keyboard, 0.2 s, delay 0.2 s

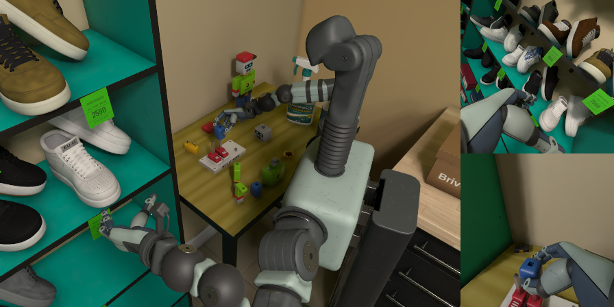R -29 849 1095, -54 63 -56, -72 1 70, 28, tips 14 19 105, 20 60 106, 5 60 105, -8 36 46. L -190 549 466, -16 12 98, 94 -30 19, 81, tips 13 10 103, 18 -89 104, 3 -89 105, -11 -90 102. Base. Camera 986, 1 66 75, 100 -1 0

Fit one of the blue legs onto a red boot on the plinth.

R> f18 w1 x15 thumb -1 -1 -1
